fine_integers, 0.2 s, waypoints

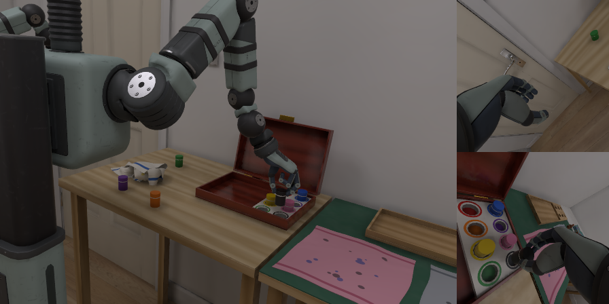R 357 -423 94, 1 0 -100, 31 -95 1, 22, tips 13 21 104, 20 56 105, 5 55 105, -8 36 47. L 438 383 260, 0 0 -100, -98 20 0, 36, tips 13 -15 104, 18 -64 105, 4 -64 105, -10 -64 102. Base. Camera -525 -651 470, 87 39 -30, 43 -90 8
35737,-42255,9389,30973,4934,96,2202,1311,2071,10447,1964,5554,10519,496,5514,10503,-846,3574,4701,43838,38332,25991,-19859,24300,-50,3647,1288,-1487,10404,1760,-6401,10505,353,-6386,10508,-1038,-6447,10222,0,0,0

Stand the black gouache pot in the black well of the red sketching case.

35470,-42731,7545,31012,4664,76,715,1436,3459,10123,1861,4906,10308,491,4868,10281,-844,3577,4693,43882,38291,25992,-19863,24303,-47,3682,1309,-1434,10431,1759,-6455,10549,351,-6380,10511,-1041,-6431,10220,-2,3,-1
